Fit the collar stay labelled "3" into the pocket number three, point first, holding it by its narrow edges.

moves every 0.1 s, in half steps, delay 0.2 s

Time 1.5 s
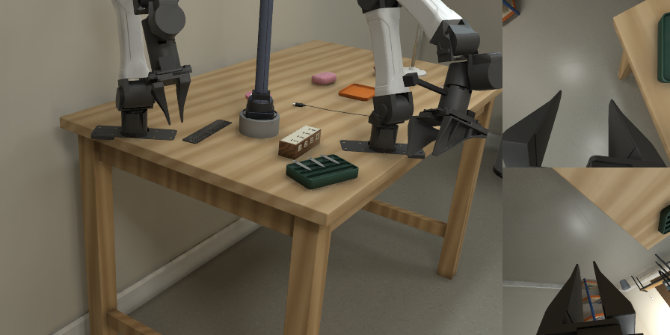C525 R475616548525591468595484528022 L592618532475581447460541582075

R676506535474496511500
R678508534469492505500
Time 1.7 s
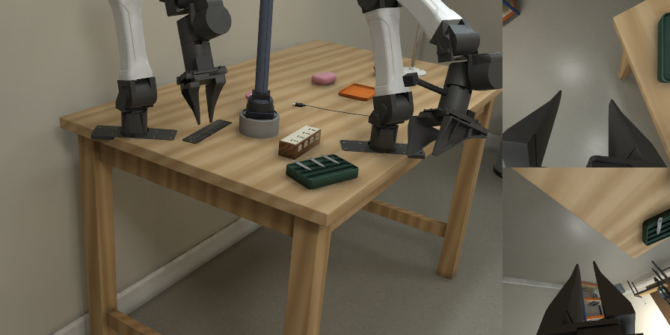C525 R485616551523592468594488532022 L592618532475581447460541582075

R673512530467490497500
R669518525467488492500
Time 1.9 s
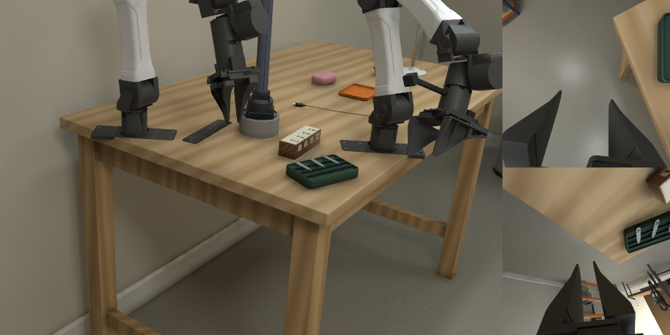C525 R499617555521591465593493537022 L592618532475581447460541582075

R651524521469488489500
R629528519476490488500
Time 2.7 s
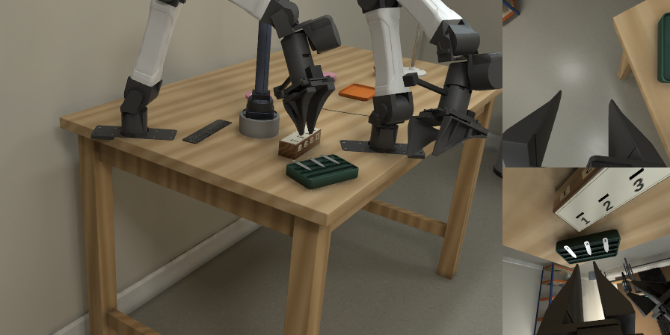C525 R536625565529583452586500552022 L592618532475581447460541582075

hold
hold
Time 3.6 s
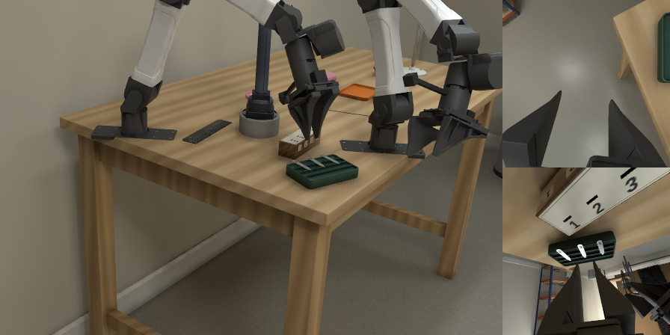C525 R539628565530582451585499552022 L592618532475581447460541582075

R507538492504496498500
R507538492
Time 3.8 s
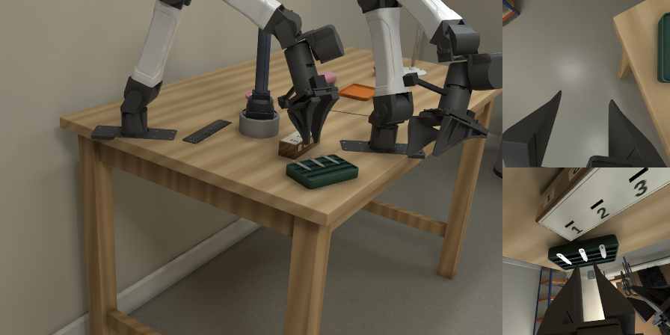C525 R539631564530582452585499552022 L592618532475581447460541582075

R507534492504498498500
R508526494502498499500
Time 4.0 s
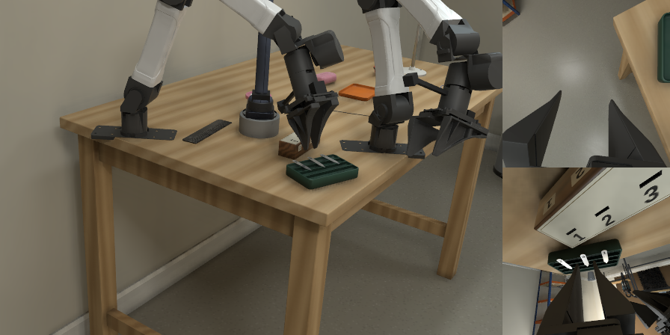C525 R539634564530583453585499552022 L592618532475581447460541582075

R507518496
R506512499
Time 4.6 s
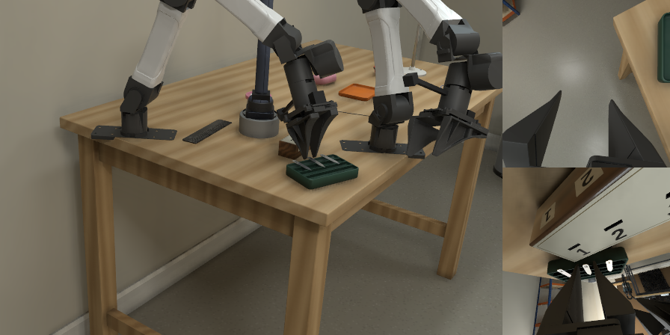C525 R539637563530583453585498552022 L592618532475581447460541582075

R502502499500498500500
R501502497500500500500
hold
R501500497
hold
R501500497500500500478
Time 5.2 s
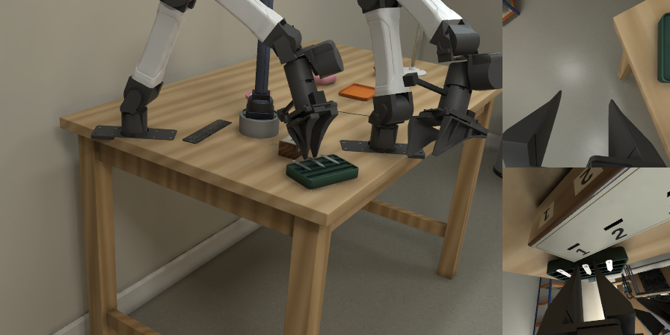C525 R539637562530583453586498552022 L592618532475581447460541582075

hold
hold
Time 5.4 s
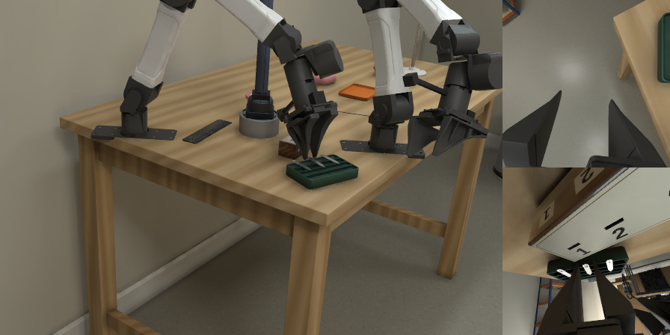C525 R539637562530583453586498552016 L592618532475581447460541582075

hold
R501498502
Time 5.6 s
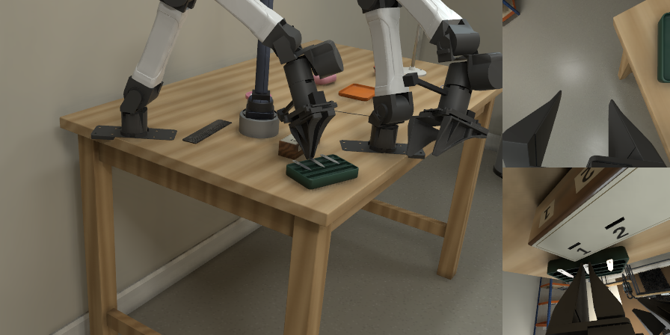C525 R539637562530583453586498552008 L592618532475581447460541582075

R498486505498498496500
R495470512499498494500
R492454515496496488500
R492444515495496487500
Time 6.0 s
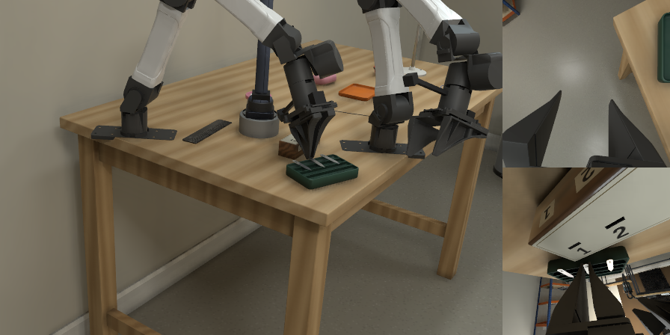C525 R539636563531583453585498552008 L592618532475581447460541582075

R492452515496496488500
R496464509
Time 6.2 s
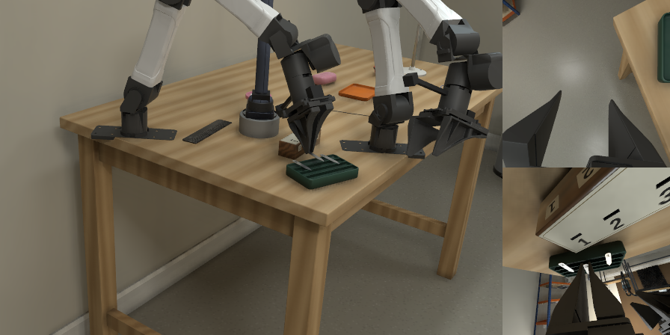C525 R538632564534581453585495553008 L592618532475581447460541582075

R498480505
R499490503499500498500
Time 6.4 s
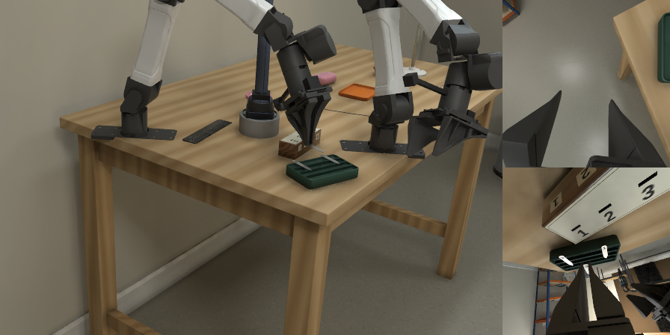C525 R538629565537580452584493554008 L592618532475581447460541582075

hold
hold
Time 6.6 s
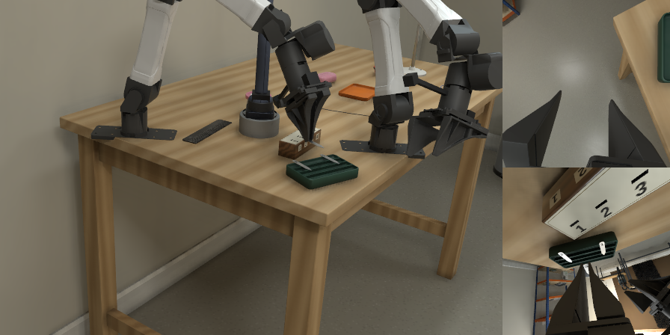C525 R538628565537580452584493554008 L592618532475581447460541582075

R461496525511490521509
R427494547521478541509
R408480566534466557509
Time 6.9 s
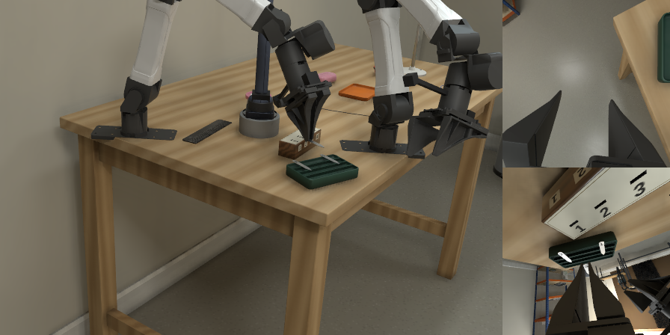C525 R538628565538579452584493554008 L592618532475581447460541582075

R399468579543458566509
R397464587551452568509
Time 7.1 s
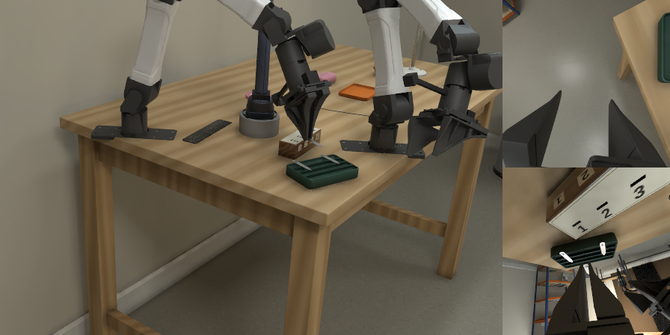C525 R535626567534583456582496557008 L592618532475581447460541582075

R396468595557450570509
R392480596560450568509
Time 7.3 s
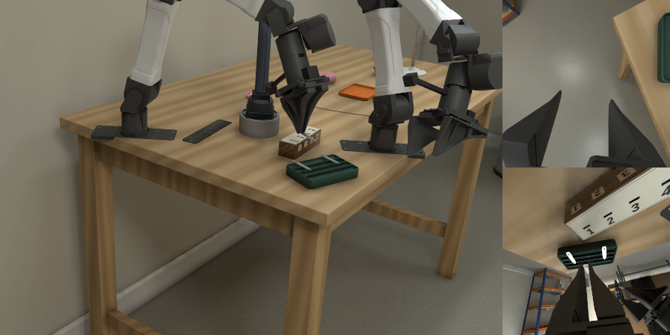C525 R531623571528590465577501563009 L592618532475581447460541582075

R398490594563454564509
R414504578558462555509
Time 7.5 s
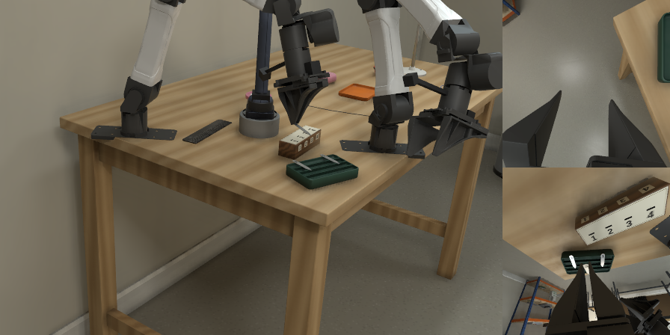C525 R527621576518596478570503572009 L592618532475581447460541582075

R438514559552470548509
R466530538542478537509
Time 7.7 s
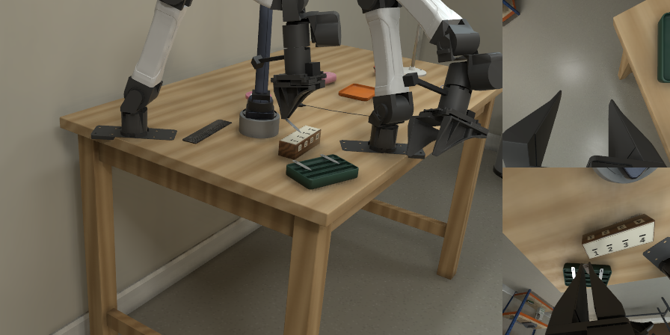C525 R521620582506599492562503579009 L592618532475581447460541582075

R488538520532486526509
R505524504520492512509
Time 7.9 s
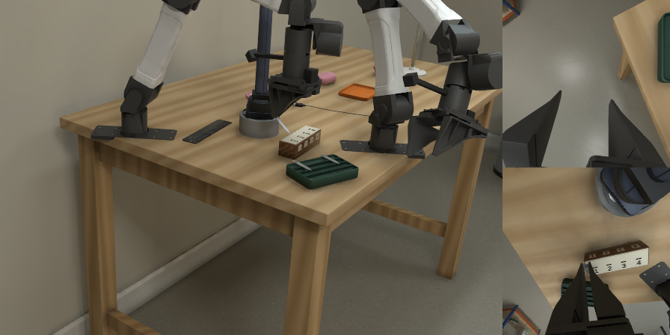C525 R517622586494600503556500583009 L592618532475581447460541582075

R517502493510496497509
R527482486502500487509
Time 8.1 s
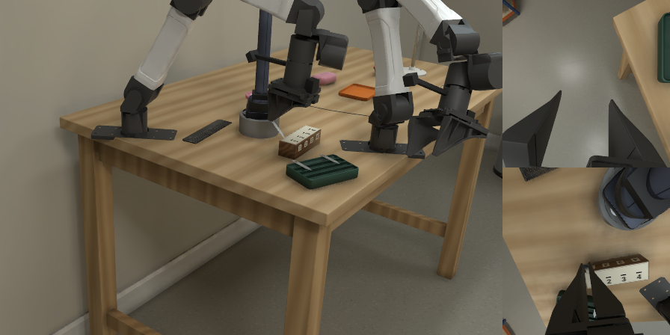C525 R516625587487599510554498584009 L592618532475581447460541582075

R532476483499500485500
R536478479499502485500
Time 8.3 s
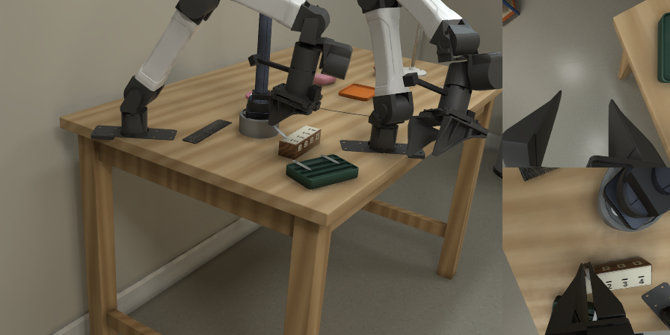C525 R518625586488598512553496584009 L592618532475581447460541582075

R537482476498502488500
R535488473499502489500
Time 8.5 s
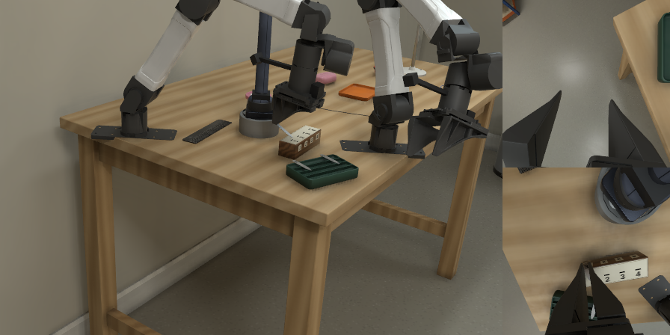C525 R520624585491599512554495584009 L592618532475581447460541582075

R534492474497502490500
R534500474498502492500
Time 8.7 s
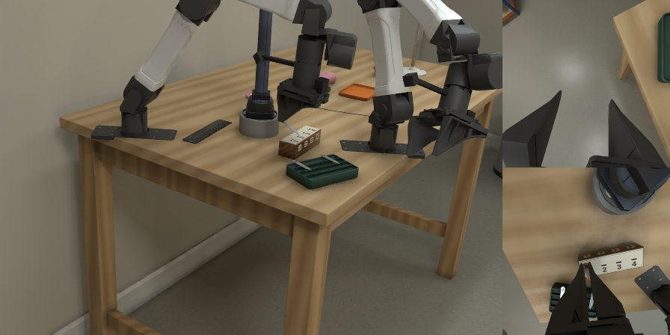C525 R524622583496599511555493584009 L592618532475581447460541582075

R532502474499502494500
R527494475496506493500
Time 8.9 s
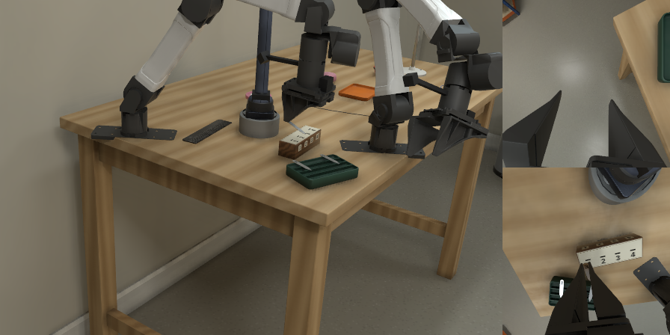C525 R526621581499600510555492583009 L592618532475581447460541582075

R523482479493508490500
R531476495489506488500
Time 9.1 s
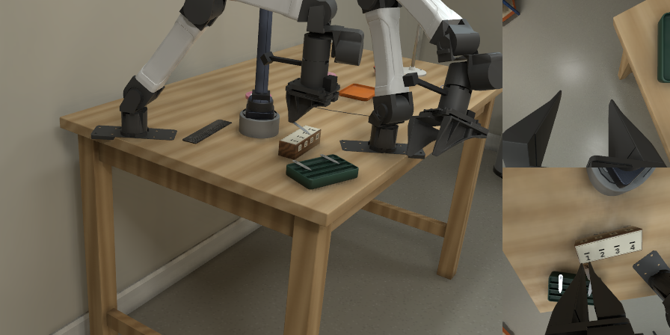C525 R529622578502600509556492582009 L592618532475581447460541582075

R547478512485502485500
R558482529485498483500
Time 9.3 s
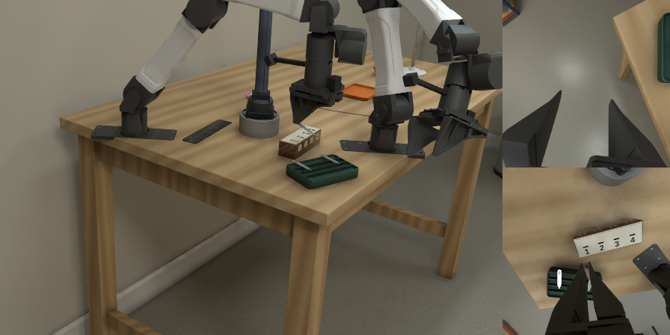C525 R531620577504600508557491582009 L592618532475581447460541582075

R560490546485496483500
R554500551488496486500
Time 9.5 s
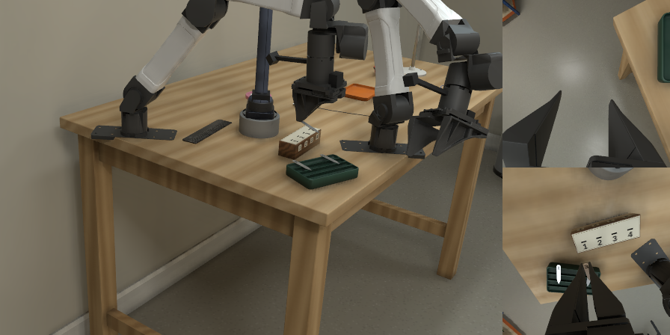C525 R534618578508600505556492582009 L592618532475581447460541582075

R545504547490496489500
R534506534
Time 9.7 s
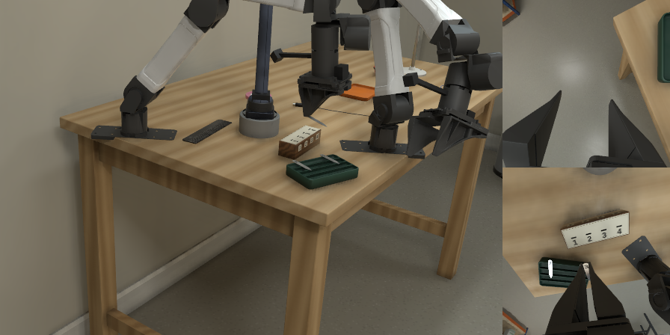C525 R538617582512599502554492584009 L592618532475581447460541582075

R526508520
hold
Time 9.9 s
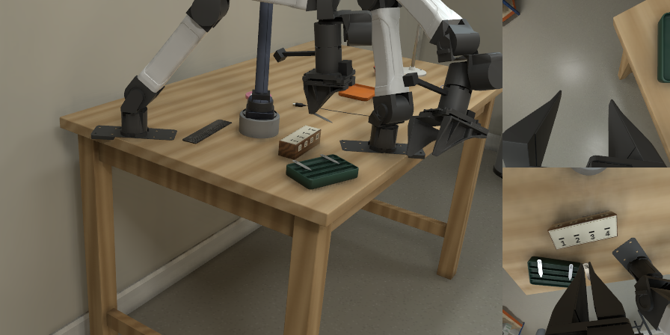C525 R541617586514599500552492585009 L592618532475581447460541582075

hold
R508504498
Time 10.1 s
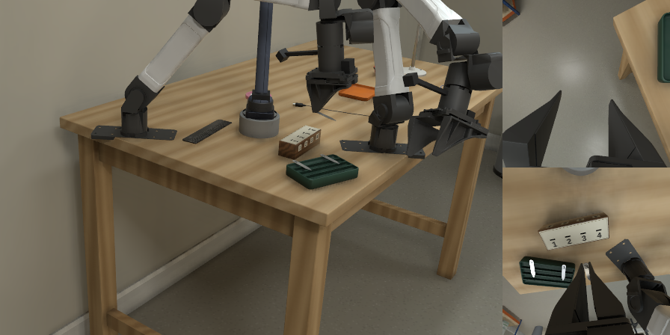C525 R542618588515599500551493586009 L592618532475581447460541582075

hold
R502502499
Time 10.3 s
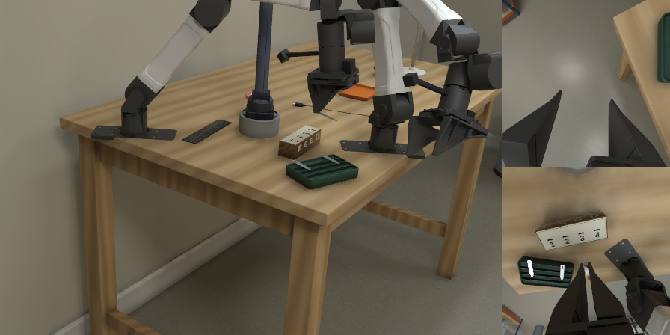C525 R543618588515599499551493585009 L592618532475581447460541582075

R480498501502498504500
R454496503505496509500
R426488505507494514500
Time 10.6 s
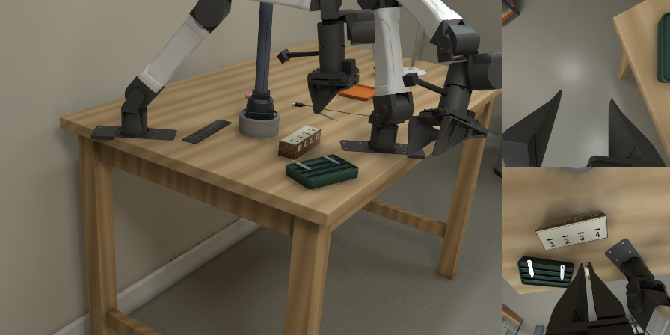C525 R543618588515599499552493585009 L592618532475581447460541582075

R409486507510492520500
R400492507514492527500
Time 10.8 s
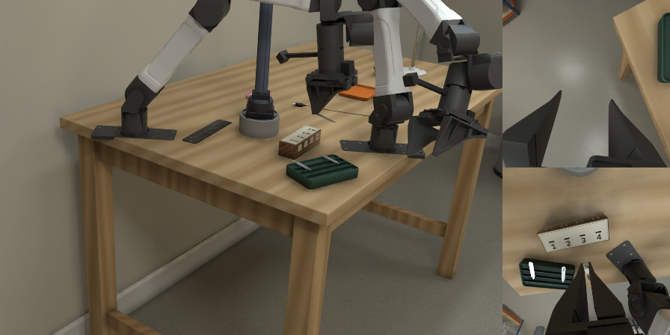C525 R540618588513599500552494585009 L592618532475581447460541582075

R396500509517494529500
R395512507519496533500
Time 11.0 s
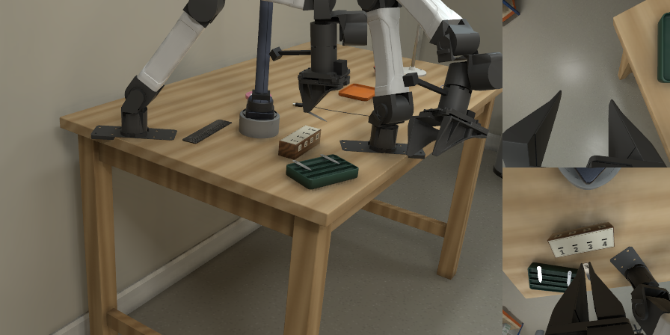C525 R533618588508600502551494586009 L592618532475581447460541582075

R399524505522496534500
R416538503522498534500
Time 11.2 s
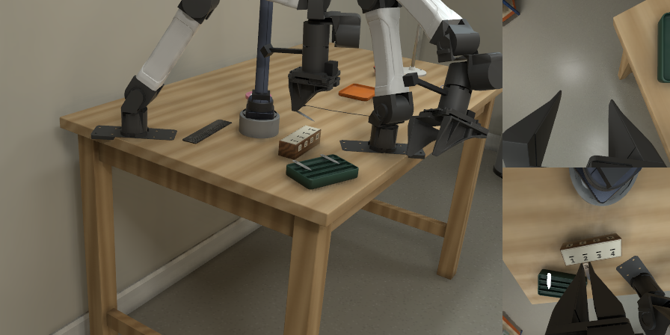C525 R528618589503600504551495586009 L592618532475581447460541582075

R439550500521498532500
R470552498516498523500
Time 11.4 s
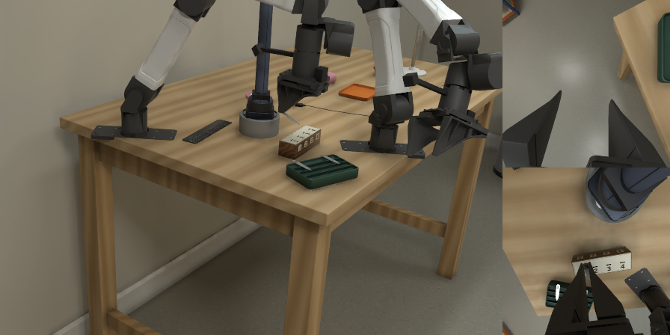C525 R519620589492599510552496586009 L592618532475581447460541582075

R493552495
R503538496
